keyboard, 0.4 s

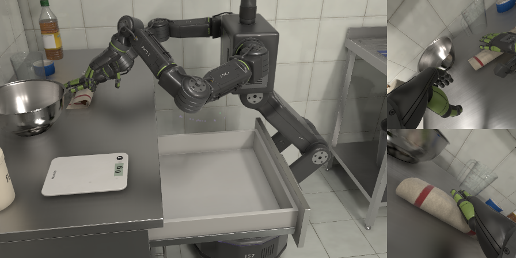R -441 689 1389, -31 95 -9, -95 -32 -4, 30, tips 54 103 78, 27 143 97, 4 153 102, -18 145 98, -39 119 90. L -301 534 1192, 1 100 0, 100 -1 9, 62, tips 15 -8 125, 21 -85 125, 4 -85 125, -13 -85 122, -28 -87 109. Base. Camera 1572, 0 51 86, 100 1 0

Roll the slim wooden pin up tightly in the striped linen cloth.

R> r1 x1 thumb 2 1 -3 L> x1
